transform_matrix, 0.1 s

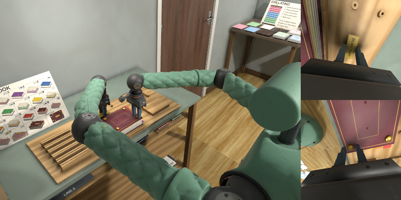R 799 -79 901, 0 0 -100, 100 0 0, 30. L 1013 5 843, 0 0 -100, 100 0 0, 29. Base. Camera -32 616 1733, 60 -57 -56, -70 -72 -1
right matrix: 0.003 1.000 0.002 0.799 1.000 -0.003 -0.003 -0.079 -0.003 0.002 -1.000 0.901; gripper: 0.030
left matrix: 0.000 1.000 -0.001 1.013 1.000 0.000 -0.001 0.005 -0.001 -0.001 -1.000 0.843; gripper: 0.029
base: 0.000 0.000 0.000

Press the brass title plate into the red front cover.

right matrix: 0.003 1.000 0.004 0.797 1.000 -0.003 -0.003 -0.107 -0.003 0.004 -1.000 0.920
left matrix: 0.001 1.000 0.001 1.001 1.000 -0.001 -0.002 0.004 -0.002 0.001 -1.000 0.877; gripper: 0.001
